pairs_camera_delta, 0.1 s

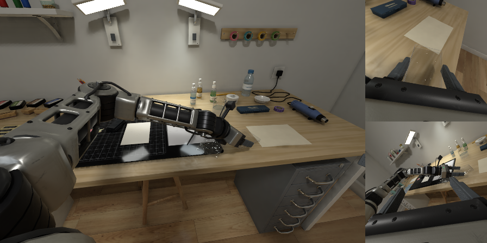R 275 66 216, -63 -35 70, 73 5 68, 110. L 222 61 573, 75 28 60, 44 47 -76, 76. Camera 396, 0 -85 -52

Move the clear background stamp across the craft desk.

R: position x=+0 y=+0 z=+0 | L: position x=+0 y=+21 z=-6 rotation rx=+0.0 ry=+2.5 rz=+1.5 grip=-10
